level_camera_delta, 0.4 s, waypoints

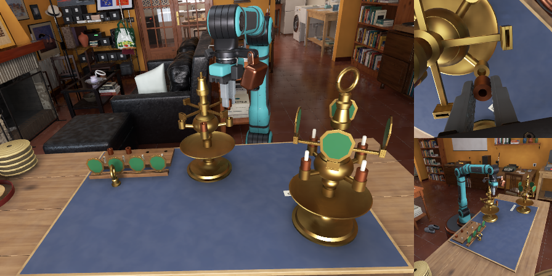R 43 299 783, 0 100 1, 65 0 76, 20. Base. Camera 1405, -4 47 88, 100 8 0

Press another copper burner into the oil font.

R500520498500500500480 B500500500
